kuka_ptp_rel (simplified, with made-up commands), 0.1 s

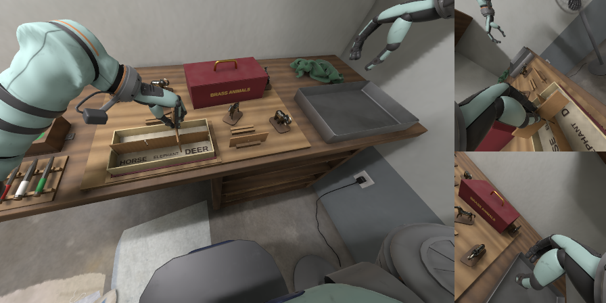R joints 76 116 -37 110 129 -86 50, 469 -410 247, 0 0 -100, 100 0 0, 32, tips 13 17 104, 18 62 105, 4 62 105. L joints 76 44 -35 108 116 -94 17, 486 26 109, 3 -7 -100, -12 99 -8, 0, tips 13 -33 105, 18 -44 106, 4 -45 105. Torso joints 152. Base. Camera 199 -22 399, 52 -18 -84, -24 -97 6

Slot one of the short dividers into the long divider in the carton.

R: GRIP(32.3)
L: PTP_REL {A1 -0.35, A2 -0.05, A3 -0.04, A4 0.06, A5 -0.30, A6 0.16, A7 -0.24}
